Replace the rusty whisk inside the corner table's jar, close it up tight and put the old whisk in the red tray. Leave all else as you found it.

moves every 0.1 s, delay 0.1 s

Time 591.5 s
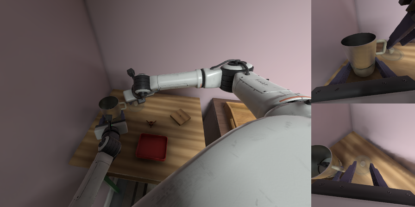C546 R471629376477582552591500541051e561560333 L442637359475540588596500528085e443606226 E465546

R497516507
R498508504
hold
hold
R500500500500500500460
R500500500500500500460
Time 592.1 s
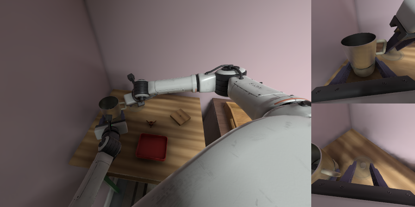C546 R470636379476582552591500541051e558563333 L442637359475540588596500528085e443606226 E465546

R500500500500500500460
hold
hold
R500501500500500500466
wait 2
R500498500
R500486501
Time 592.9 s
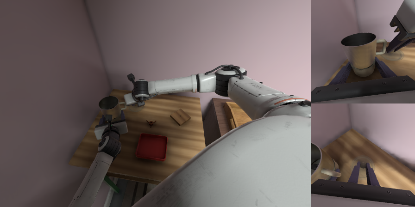C546 R470636379476582552591500541022e558563333 L442637359475540588596500528085e443606226 E465546

R500474501
R500480501
hold
hold
hold
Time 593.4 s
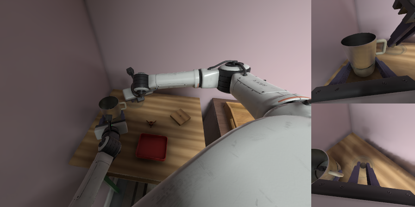C546 R470628379476582552591500541022e559560334 L442637359475540588596500528085e443606226 E465546

R499477500501500501500
R499454500503500501500
R497446499503500501500
R493450496503500502500e498479505
R481460487504500502500e487486504
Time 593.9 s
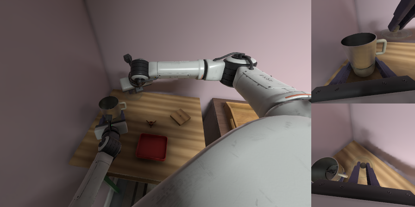C546 R469609379475579555591500541022e561555335 L442637359475540588596500528085e443606226 E465546

R469473477505500501500e473495503
R461487471504500502500e462501501
R459496469504500502500e459503499
R458499468504500502500
R461500470503500502500
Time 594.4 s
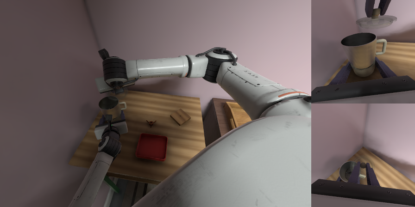C546 R451599365472574561591500541022e546551336 L442636359475540588596500528085e443605226 E465546

R476508481
R492514494
R500514500
R501510500
R502506497
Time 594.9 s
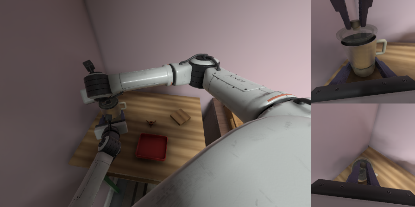C546 R442604358471572563591501541022e534555333 L442636359475540588596500528085e443606226 E465546

R502503495
R501504497496500498500
R500507500492500496500
R499508501490499495500
R499507501491499496500
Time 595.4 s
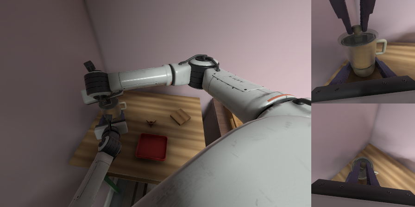C546 R443606357474578557591500541022e534555333 L442636359475540588596500528085e443606226 E465546

R499505500494500497500
hold
hold
R500508500
R500514500
R500519500
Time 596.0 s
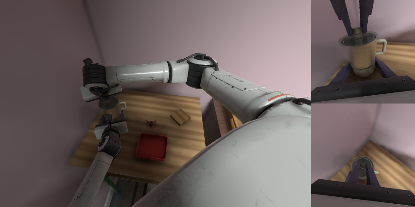C546 R442607358476582552591500541022e532555333 L442637359475540588596500528085e443606227 E465546

R500524499
R500524499
R500522499
R500512499
R500504499
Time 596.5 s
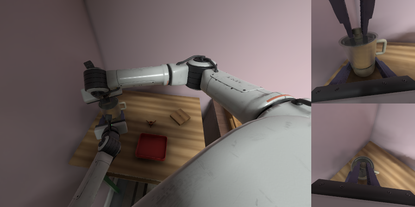C546 R442608358475580555591500541022e532556333 L441637360475540588596500528085e443606227 E465546

R500503499
R500502499
hold
hold
R500500499
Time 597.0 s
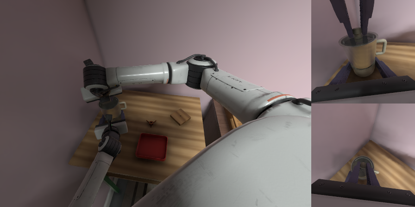C546 R442608358476582552591500541022e533555333 L442636359475540588596500528085e443606226 E465546

R500498499
hold
hold
R500498500500500500526 L500502500499500500522
hold
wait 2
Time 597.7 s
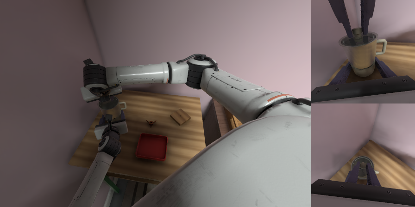C546 R442608358476582552591500541037e533555333 L442637359474541588596500528095e443606226 E465546

R500500500
hold
R504492496500498500500 L503494492
R513477489500495501500 L507484476
R526474486501492501497 L510476464
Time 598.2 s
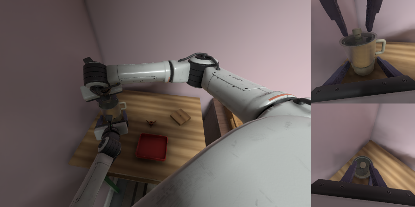C547 R445603355474582551590501545048e536553334 L443634354475541588596500528107e443608222 E465546

R539487488501490500500 L511472463
R547499492500490500500e558495504 L510471465e494508474
R549502493500489500500 L510470466e494506477
R549502491500489500496 L507476473
R550502491500489500500 L503489487
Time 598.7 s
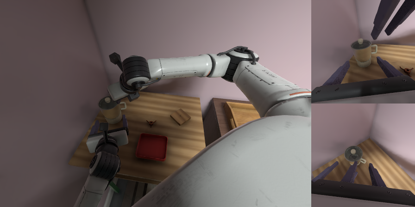C546 R466600350464581547580500560041e560551336 L448620337475541588596500528107e440612210 E465546

R549507492501489500500
R546513492501488501500
R540523492500487501496 L500500500
R531534494500487500500
R522543495501488500500
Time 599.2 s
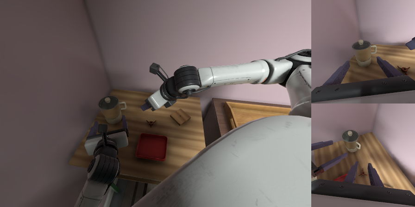C546 R491608346453579539564501577037e595547323 L449618335475541588596500528107e440612208 E465546

R515547497501489501500
R509537497500492501500
R504518499
hold
hold
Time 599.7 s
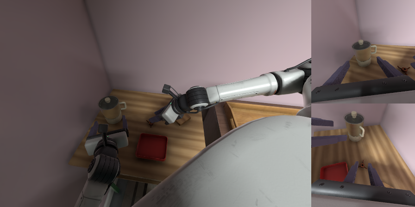C546 R497625345447579532553500585037e603548317 L449618335474541588596500528107e441612208 E465546

R500499500500500500500
R495510502500500500495
R488528507
R486535509e479517513
R490529507
R495516504
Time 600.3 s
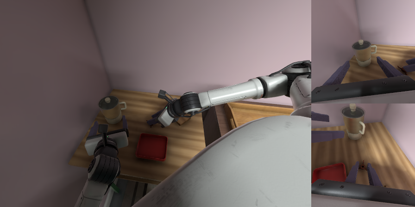C547 R493635347448579532553501585032e598553320 L449618335474541588596500528107e441612208 E465546

R499507500
hold
R500500500
R500500500500500500468
hold
hold
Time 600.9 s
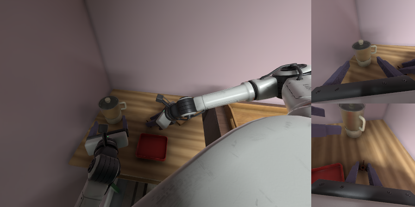C546 R491639348447579532553500585032e595555321 L449618335474541588596500528107e441612208 E465546

hold
hold
hold
R500491500
R500474500
R500472500
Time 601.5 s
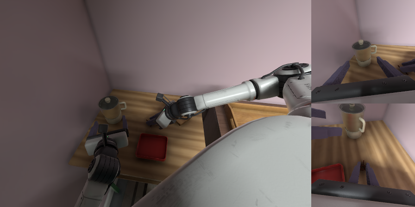C546 R491636348447579532553500585021e596555321 L449618335474541588596500528107e441612208 E465546

R500486500
hold
hold
R500500500
R500494496500496500500
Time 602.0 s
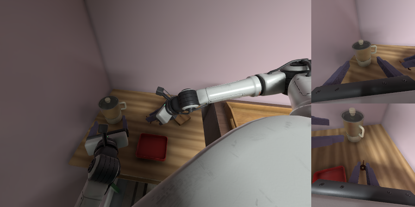C546 R491630348447579532553500585021e597552321 L449618335474541588596500528107e441612208 E465546

R500485490500489500500
R500483481500483500500
R500491470500481500500
R501499464500482500500
R501502461500482500500
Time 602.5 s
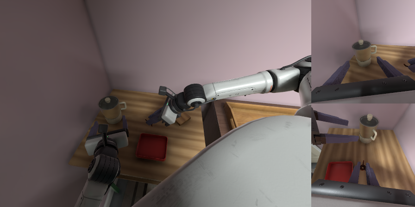C546 R491625338441579518530500596021e601548318 L449618335475541588596500528107e441612208 E465546

R502503460500482500500
R502504460500482500500
R502511464499483500500
R502524470499485500500
R501528480500489500500
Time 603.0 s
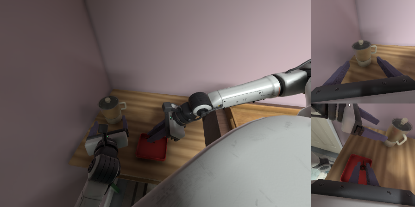C546 R492629317438579498497500600021e604547316 L449618335474541588596500528107e441612208 E465546

R501523491500495500500
R500514498e494504504
R500506501e496500503
R500501501
hold
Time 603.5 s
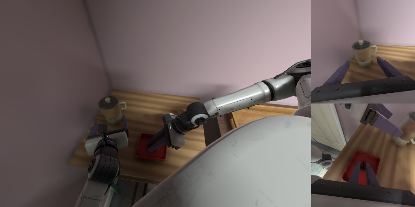C546 R493638313439579494490500599021e601550318 L449618335474541588596500528107e441612208 E465546

hold
R500500500500500500514
hold
hold
hold
R502489501
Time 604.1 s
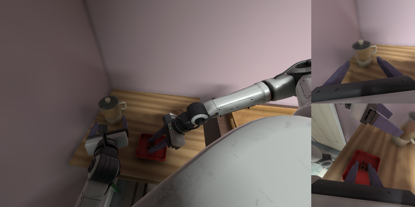C546 R493638313439579494490500599035e601550318 L449618335474541588596500528107e441612208 E465546

R506470501
R507456500500500500514
R505452500
R502453501500499500515
R502453500
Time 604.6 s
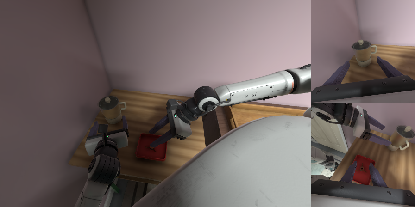C546 R495619314439579494490500600059e607543313 L449618335475541588596500528107e441612208 E465546

R501464499
R500483500
hold
R500501501
hold
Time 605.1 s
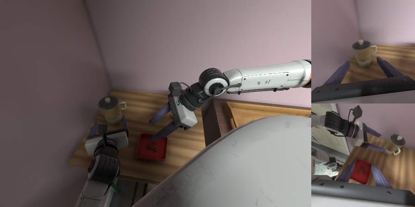C546 R496606314439579493489500599064e611540310 L449618335474541588596500528107e441612208 E465546

hold
hold
hold
hold
hold
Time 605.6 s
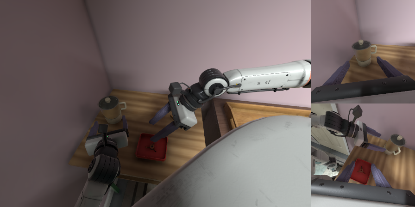C546 R496606314439579493489500599064e611540310 L449618335474541588596500528107e441612208 E465546

hold
hold
hold
hold
hold
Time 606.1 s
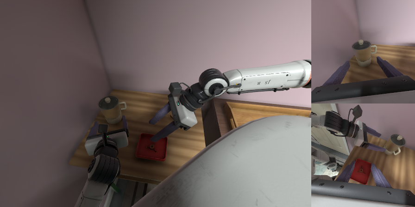C546 R496606314439579493489500599064e611540310 L449618335474541588596500528107e441612208 E465546

done
